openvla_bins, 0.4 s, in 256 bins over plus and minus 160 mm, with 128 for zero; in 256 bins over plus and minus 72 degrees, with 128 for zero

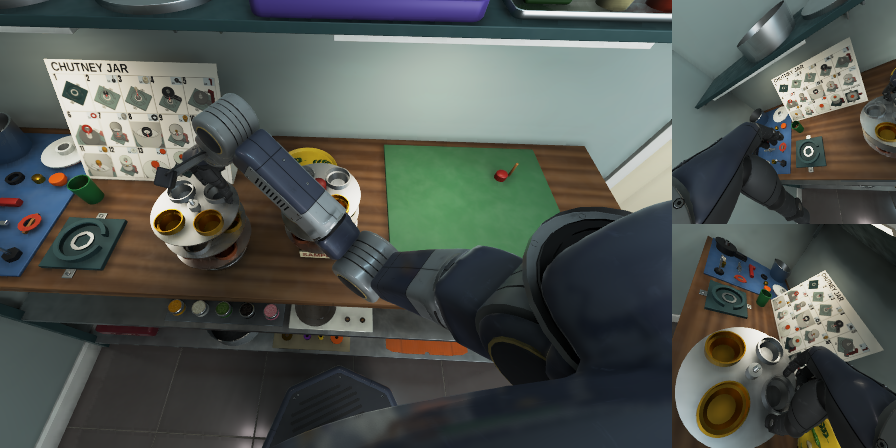R -251 -73 619, -1 54 84, -79 -52 33, 40, tips 15 8 125, 15 83 126, 6 44 64, -10 43 56, -22 41 51. L -511 -32 332, 0 54 84, 38 78 -50, 96, tips 15 12 123, 21 -106 124, 4 -106 125, -13 -107 122, -28 -104 102. Base. Head -22 57. Camera 656, 0 -54 -84

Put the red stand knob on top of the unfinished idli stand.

128 119 115 128 128 128 109 128 129 128 128 128 128 128 128 132 128 127 131 128 128 130 128 128 128 128 128 128 255 128 128 128 128 128 128 128 128 128 128 128 128 128 128 128 128 128 128 128 128
